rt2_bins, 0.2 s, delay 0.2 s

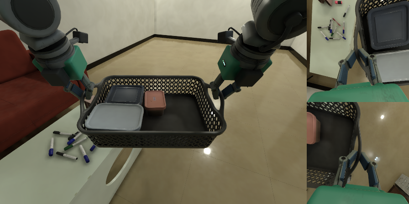R 449 -179 946, 37 2 -93, 0 -100 -2, 7. L 449 183 945, 35 -1 -94, -1 -100 0, 6. Base. Head 0 36. Camera 130 -1 1154, 81 0 -59, 0 -100 0

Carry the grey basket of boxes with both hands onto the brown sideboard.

0 128 128 128 128 128 128 255 128 128 128 128 128 128 255 118 112 101 128 128
